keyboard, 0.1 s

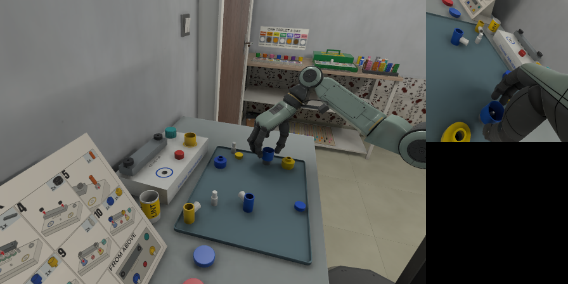R 203 435 736, 0 100 0, -96 0 -28, 49, tips 19 22 149, 31 90 150, 8 90 149, -14 49 80. Base. Camera 1291, 2 49 87, 100 -4 0

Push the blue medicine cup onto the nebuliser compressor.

> f1
